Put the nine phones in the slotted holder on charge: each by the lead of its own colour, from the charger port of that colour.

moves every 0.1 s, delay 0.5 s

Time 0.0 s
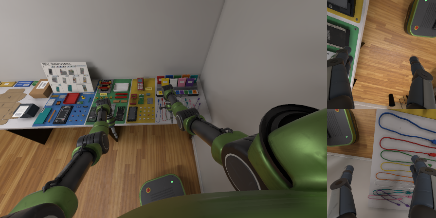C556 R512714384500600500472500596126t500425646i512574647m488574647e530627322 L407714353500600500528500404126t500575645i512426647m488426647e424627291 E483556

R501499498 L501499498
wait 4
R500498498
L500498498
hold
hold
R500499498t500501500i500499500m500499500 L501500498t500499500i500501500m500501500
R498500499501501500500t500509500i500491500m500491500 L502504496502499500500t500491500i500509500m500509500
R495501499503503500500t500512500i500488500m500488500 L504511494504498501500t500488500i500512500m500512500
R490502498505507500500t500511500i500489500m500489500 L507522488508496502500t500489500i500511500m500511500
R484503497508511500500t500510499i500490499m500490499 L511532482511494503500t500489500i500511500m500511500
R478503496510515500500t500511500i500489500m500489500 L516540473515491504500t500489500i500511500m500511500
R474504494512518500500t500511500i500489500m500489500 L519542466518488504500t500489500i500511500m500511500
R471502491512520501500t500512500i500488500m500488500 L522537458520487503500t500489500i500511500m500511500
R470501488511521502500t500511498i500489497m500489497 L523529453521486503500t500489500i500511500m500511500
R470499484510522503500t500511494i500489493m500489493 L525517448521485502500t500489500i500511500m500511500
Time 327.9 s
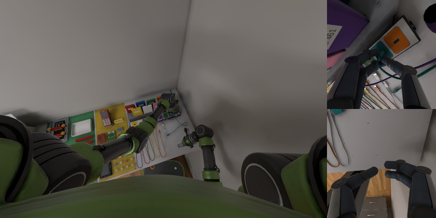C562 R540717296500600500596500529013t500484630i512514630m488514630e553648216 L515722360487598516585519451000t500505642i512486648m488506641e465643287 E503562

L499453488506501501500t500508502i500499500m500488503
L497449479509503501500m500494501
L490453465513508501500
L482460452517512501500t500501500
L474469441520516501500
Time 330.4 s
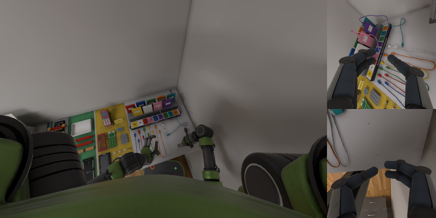C562 R540717296500600500596500529013t500484630i512514630m488514630e554649216 L486685296530551581543568441026t500522646i512479647m488479647e391627215 E503562

L501500500
L502501500
hold
hold
hold
R499500500501497499500
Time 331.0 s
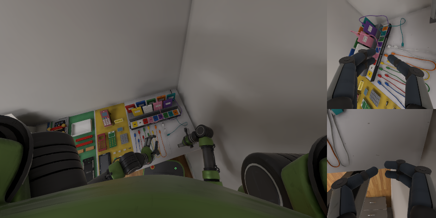C562 R540717296500600500596500529013t500484630i512514630m488514630e554649216 L486685296530551581543568441026t500522646i512479647m488479647e391628215 E503562

R498500501502494499500
R496500502504488498500
R494500503506483497500
R493501504507479496500
R492501504508477495500
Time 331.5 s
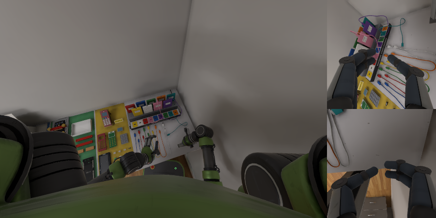C562 R540717296500600500596500530013t500484630i512514630m488514630e554649216 L486685296530551581543568441026t500522646i512479647m488479647e391628215 E503562

R491501504508476495500
R491501505508475496500
R491501505507475496500
R491501505507475496500
R491501505507475496500
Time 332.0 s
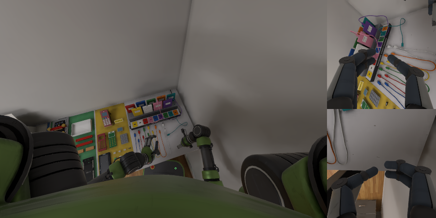C562 R538717297504600507587493549013t500484630i512514630m488514630e557649217 L486685296530551581543568441026t500522646i512479647m488479647e391628216 E503562

R490501505507475496500
R490501505506474496500
R490501505506474496500
R490501505505474496500
R490501506505475496500
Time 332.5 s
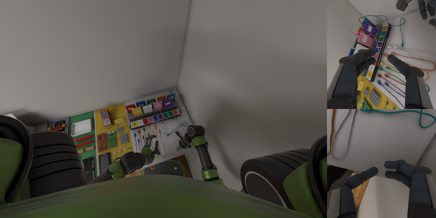C562 R534718299505598519566482573013t500484630i512514630m488514630e560649218 L486685296530551581543568441026t500522646i512479647m488479647e391628215 E503562

R490501506505475496500
R490501506504475497500
R490501506504474497500
R490501506503474496500
R490501507503474496500
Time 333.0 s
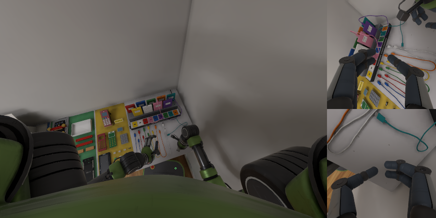C562 R530718302502596528536473589013t500484630i512514630m488514630e563650221 L486685296530551581543568441026t500522646i512479647m488479647e391628215 E503562

R489501507503474496500
R489501507502474496500
R489501507502474495500
R489501507501474495500
R489501508501474495500
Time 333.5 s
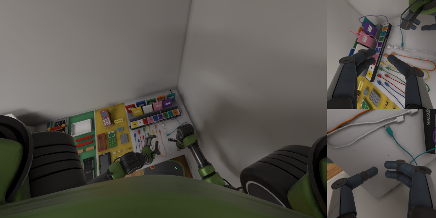C562 R526719304496594533503467594013t500484630i512514630m488514630e564650225 L486685296530551581543568441026t500522646i512479647m488479647e391628215 E503562

R488501508500474495500
R488501508500474495500
R488501508500475495500
R488501508500475495500
R488501508501474495500
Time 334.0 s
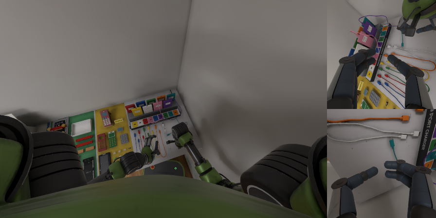C562 R522719307491594533468466588013t500484630i512514630m488514630e563651230 L486685296530551581543568441026t500522646i512479647m488479647e391628215 E503562

R488502508501474494500
R487503508500476494500
R486506509498479494500
R484512510496484494500
R483518512494490494500
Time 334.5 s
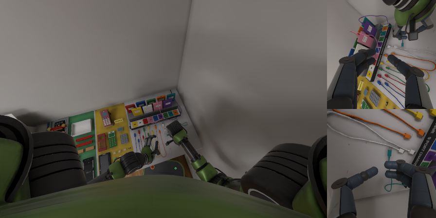C562 R517720311486595529438469572013t500484630i512514630m488514630e561652236 L486685296530551581543568441026t500522646i512479647m488479647e391628215 E503562

R484520510
R487517508
R492511504
hold
L501499499
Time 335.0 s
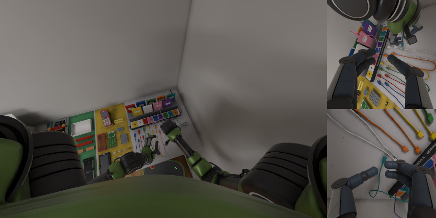C562 R511723314487597522419476554013t500484630i512514630m488514630e556653243 L486685296530551581543568441026t500522646i512479647m488479647e391628215 E503562

hold
R501500500
hold
hold
hold
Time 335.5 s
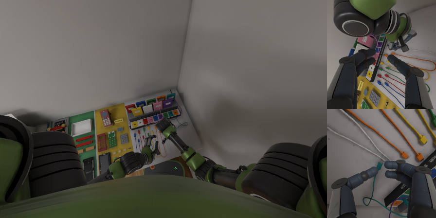C562 R508728316489597520418480553013t500484630i512514630m488514630e552653248 L486685296530551581543568441026t500522646i512479647m488479647e391628215 E503562

R501500500
R502500500
hold
hold
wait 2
R500504499499499501500
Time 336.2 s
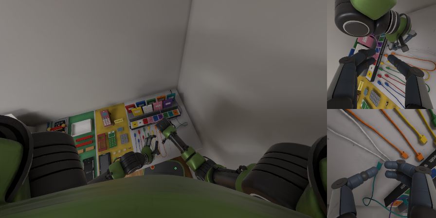C562 R508728316488597520418480553013t500484630i512514630m488514630e552653248 L486685296530551581543568441026t500522646i512479647m488479647e392628215 E503562

R500509499499498502500
R499516499498497502500
R499519499498497502500
R499517499499498502500
R500512499
hold
R501503499
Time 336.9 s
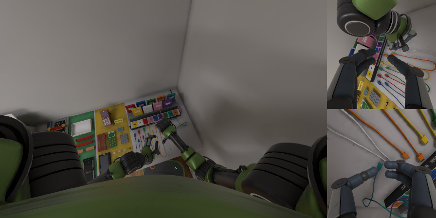C562 R508729316487597519417479552013t500484630i512514630m488514630e552653249 L486685296530551581543568441026t500522646i512479647m488479647e391628215 E503562

hold
Rt500504500i500496500m500496500
Rt500505500m500495500
Rt500505500i500495500m500495500
Rt500505500i500495500m500495500
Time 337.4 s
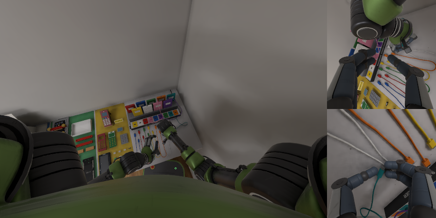C562 R508735316485597517417478551012t500485630i512514630m488514630e551652249 L486685296530551581543568441026t500522646i512479647m488479647e391628215 E503562

Rt500503500i500495500m500501500
Rt500499500i500495500m500501500
Rt500501499i500500499m500498499
Rt500503498i500500499m500496498
hold
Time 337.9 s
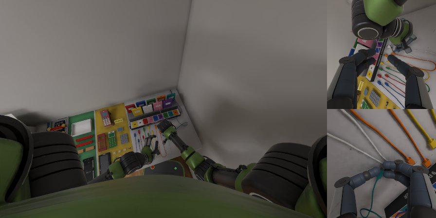C562 R508735316485597517417478551003t500490630i512509630m488510631e551653249 L486685296530551581543568441026t500522646i512479647m488479647e391628215 E503562

Rm500497499
hold
hold
R501499500
R501497500
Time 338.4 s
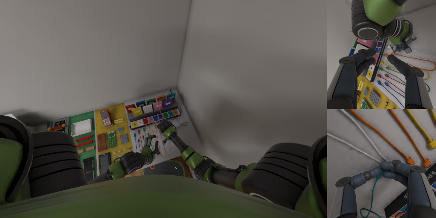C562 R508735316485597517417478551000t500491629i512506630m488510630e551653249 L486685296530551581543568441026t500522646i512479647m488479647e391628215 E503562

R501494500m500496499
R501491499
R502488499
R503485499
R504485499
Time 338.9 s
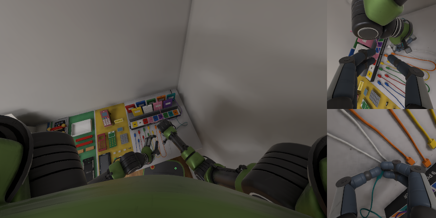C562 R508735316485597517417478551000t500491629i512506629m488510631e551653249 L486685296530551581543568441026t500522646i512479647m488479647e391628215 E503562

R503488499
R503492499
hold
hold
hold
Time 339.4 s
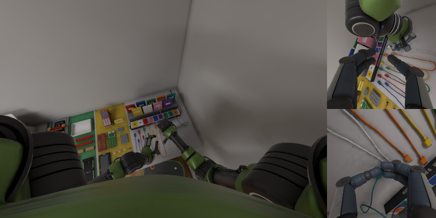C562 R508730316485597517417478551000t500491629i512506629m488510631e552653248 L486685296530551581543568441026t500522646i512479647m488479647e391628215 E503562

hold
R500499499500502501500
R500497499501506502500
R499495499502511504500
R498493499503517506500
R498491499503521508500
R498491499503523509500
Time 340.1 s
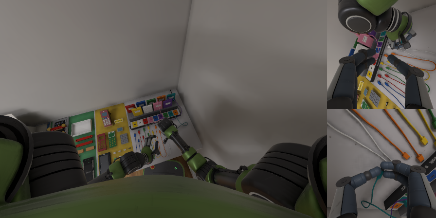C562 R509728316485597517417478551000t500491629i512506629m488510631e553653247 L486685296530551581543568441026t500522646i512479647m488479647e391628215 E503562

R497490499502524509500
R497490499501525509500
R497489499500525508500
R497489500500526508500
R497489500499526507500
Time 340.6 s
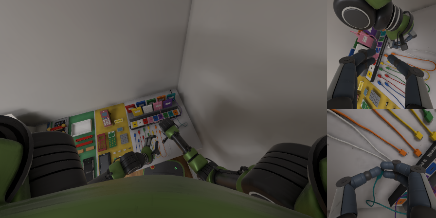C562 R508726316482596523429471564000t500491629i512506629m488510631e555653245 L486685296530551581543568441026t500522646i512479647m488479647e391628215 E503562

R497490499498526507500
R497490499497525507500
R497490499496525507500
R497489500495525507500
R497489500494525506500
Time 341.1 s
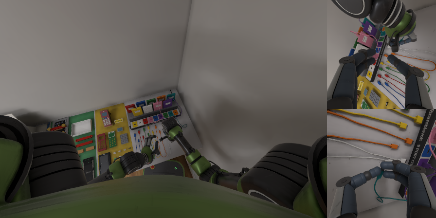C562 R506722316481593531457464583000t500491629i512506629m488510631e556653242 L486685296530551581543568441026t500522646i512479647m488479647e391628215 E503562

R496489500493525506500
R496489500493525506500
R496489500492524506500
R497489500491524506500
R497489501490524505500
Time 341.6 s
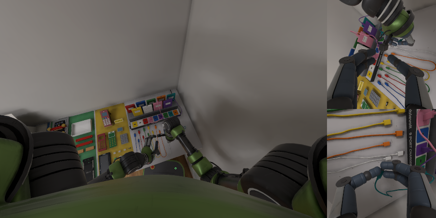C562 R505718316484593533491466594000t500491629i512506629m488510631e557653241 L486685296530551581543568441026t500522646i512479647m488479647e391628215 E503562

R497489501490524505500
R497489501489524504500 L502499500498498499500
R497489500488523505500 L503498502496495497500
R497489500487522505500 L505496503493491493500
R497490501486522504500 L507494505491487489500
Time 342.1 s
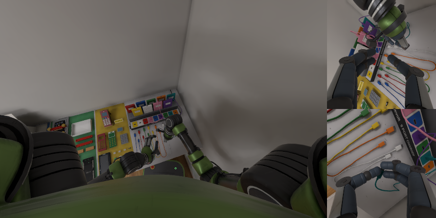C562 R504714316487595528525476594000t500491629i512506629m488510631e556653242 L486685296530551581543568441026t500522646i512479647m488479647e391628215 E503562

R497490501485522504500 L509493506489484486500
R497490501485521504500 L510492507487482484500
R498490501484521504500 L510492507486481484500
R497490501484520503500 L510492508486480484500
R498490501482520503500 L510492508486480484500
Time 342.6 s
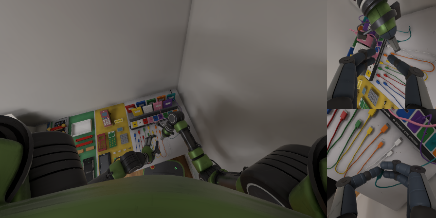C562 R502710317488598517554492584000t500491629i512506629m488510631e555653244 L487685297527553580549564441026t500522646i512479647m488479647e393629215 E503562

R497490501482519503500 L510492508486480483500
R498490502481518503500 L510492508486480483500
R498491501481517503500 L510492508486480483500
R498491501480517503500 L510493508486481484500
R498491501479516502500 L510495509487482485500
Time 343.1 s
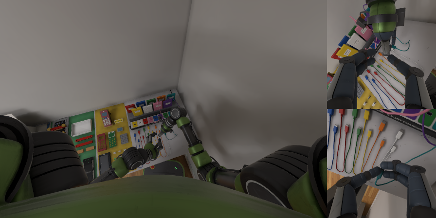C562 R501707317485599500575511565000t500491629i512506629m488510631e553653249 L490682300520562576574541447026t500522646i512479647m488479647e399632214 E503562

R498491501478515502500 L508500511489485488500
R498492502478515502500 L507506513492489491500
R498492502478514502500 L506510513
R498492501477513502500 L504510510498497497500
R498492501477512502500 L503507506
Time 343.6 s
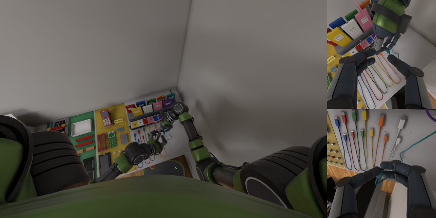C562 R500703317479595479587528540000t500491629i512506629m488510631e552652254 L494679303516572568592514464026t500522646i512479647m488479647e405636214 E503562

R499493501476511502500
R499493501476511501500
R499494501477510501500
R499495500481508500500 L500500499
R499497500486505500500
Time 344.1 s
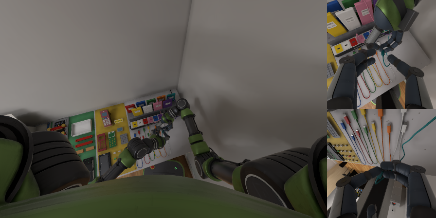C562 R498700317470585456591539513000t500491629i512506629m488510631e551651261 L496682307515577563597502475026t500522646i512479647m488479647e411639215 E503562

R499498499492503500500
R500499499
hold
hold
hold
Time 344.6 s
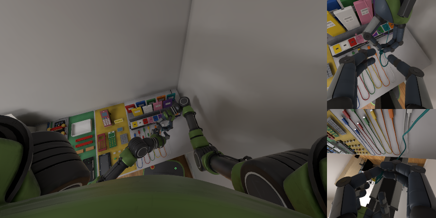C562 R498697317462568438591540489000t500491629i512506629m488510631e551650267 L496683308515576563597502475026t500522646i512479647m488479647e411639215 E503562

hold
hold
R500499498
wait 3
L500500498506511507500
L499502499511523515500
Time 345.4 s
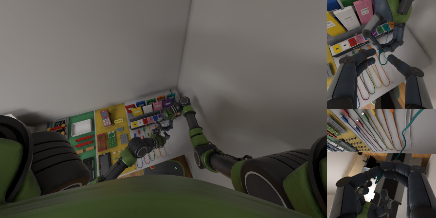C562 R498697317461565435591540485000t500491629i512506629m488510631e551649268 L496683308515576563597502475026t500522646i512479647m488479647e411639214 E503562

L498504499516533521500
L498506499518537524500
L498508500519539524500
L499509501518537523500
L500510502513528517500
L501511504
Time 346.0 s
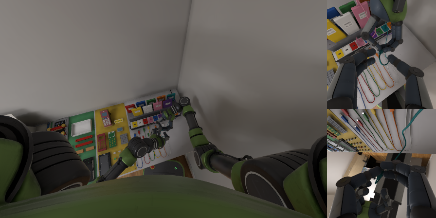C562 R497697317461565435591540485000t500491629i512506629m488510631e551650268 L496683308518573566590515459026t500522646i512479647m488479647e413639214 E503562

L501512505
L501512507
L501511507501501501500
L501511507
L500509505
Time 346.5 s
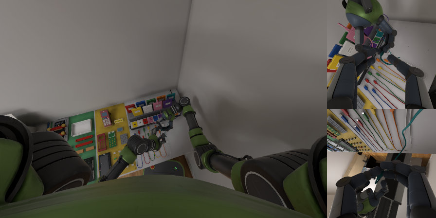C562 R497697317461565435591540485000t500491629i512506629m488510631e551650268 L495687309530564571558547433026t500522646i512479647m488479647e416640213 E503562

L500507504t500496500i500505500m500504500
Lt500495500m500505500
Ri500499500m500496498 Lt500495500i500505500m500505500
L501501500t500495500i500505500m500505500
Lt500495500i500505500m500505500
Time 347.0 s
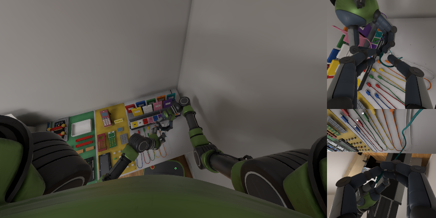C562 R497697317461565435591540485000t500491629i512506629m488510631e551650268 L496691312530564571555549433026t500522646i512479647m488479647e419642214 E503562

Lt500495500i500505500m500505500
Lt500495500i500505500m500505500
Lt500495500i500505500m500505500
Lt500495500i500505500m500505500
Lt500495500i500505500m500505500
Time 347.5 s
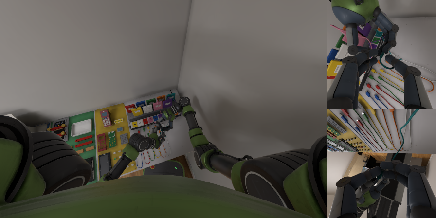C562 R497697317461565435591540485000t500491629i512506629m488510631e551650268 L496692313530564571555549433013t500516646i512485647m488485647e420642214 E503562

Lt500499500i500506500m500505500
Li500501500m500506500
Lm500506500
Lt500492497i500507497m500505498
Lt500477488i500519491m500515491
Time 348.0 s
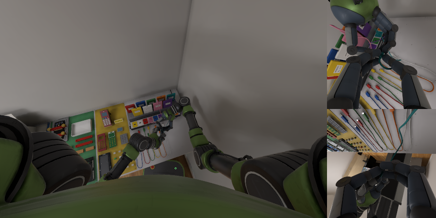C562 R497697317461565435591540485000t500491629i512506629m488510631e551650268 L496692313530564571555549433001t500509646i512491647m488492647e420642214 E503562

Lt500466477i500529483m500523484
Lt500464472i500532480m500525482
Lt500466474m500522485
hold
Lt500468476
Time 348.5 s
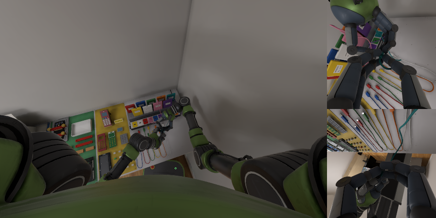C562 R497697317461565435591540485000t500491629i512506629m488510631e551650268 L496692313530564571555549433000t500508645i512492647m488500646e420642214 E503562

hold
Rt500502500
Rt500501500m500499499
Rt500499500i500501500m500501500
Rt500498500i500503500m500503500
Rt500496500i500504500m500504500
Rt500495500i500505500m500505500
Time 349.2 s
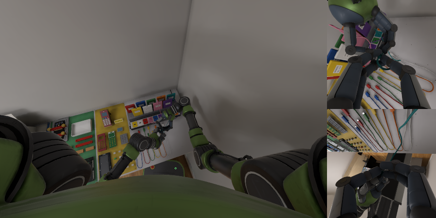C562 R497697317461565435591540485000t500491629i512506629m488510632e551650268 L496692313530564571555549432000t500505643i512492647m488505642e420642215 E503562

Rt500491500i500509500m500506499
Rt500491501i500508501m500504499
Rt500492500
Rt500499501
Rt500502500
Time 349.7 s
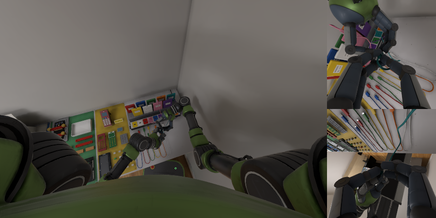C562 R498697317461565435591540485006t500488629i512509629m488513632e551650268 L496692313530564571555549433000t500504643i512492647m488505642e420642214 E503562

R502498503
R503498507
R503498507
hold
hold
hold
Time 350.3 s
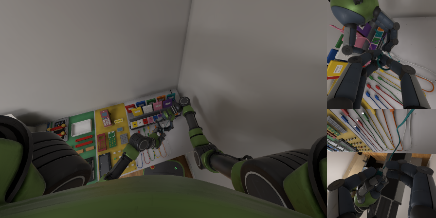C562 R497697317461565435591540485019t500481630i512517630m488517631e551650268 L496692313530564571555549433000t500504643i512492647m488505642e420642214 E503562

hold
R502499502t500503500i500498500m500497500
R505499507t500502499i500499500m500498499
R510500510503499499500t500502500i500498500m500498500
R516503511506498498500t500502499m500499499
